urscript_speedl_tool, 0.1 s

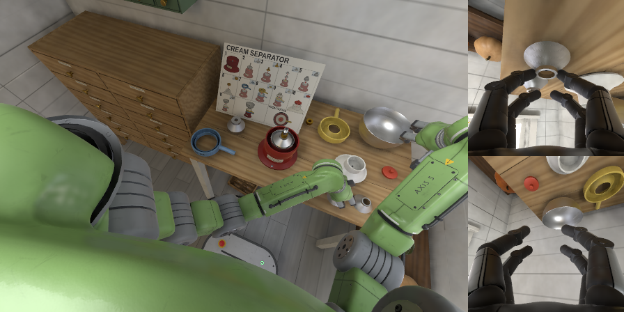R 540 454 294, 47 76 45, -69 0 72, 47, tips 18 -31 146, 18 31 146, -18 31 147, -18 -31 147. L 415 692 218, 61 79 4, -6 0 100, 29, tips 18 23 146, 18 -22 146, -18 -15 144, -18 15 144. Base. Camera 734, 0 88 48, 100 0 0

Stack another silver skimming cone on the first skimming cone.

speedl(in_tool([0.000, 0.000, 0.000, 0.00, 0.00, 0.00]), a=5) # right
rq_move(160) # right
set_thumb([0.000, 0.000, 0.000]) # right
set_index([0.000, 0.000, 0.000]) # right
set_middle([0.000, 0.000, 0.000]) # right
set_ring([0.000, 0.000, 0.000]) # right
speedl(in_tool([-0.044, 0.012, -0.079, -0.02, 0.01, -0.04]), a=5) # left
rq_move(229) # left
set_thumb([0.000, 0.000, 0.000]) # left
set_index([0.000, 0.000, 0.000]) # left
set_middle([0.000, 0.000, 0.000]) # left
set_ring([0.000, 0.000, 0.000]) # left
set_base([0.000, 0.000, 0.00])
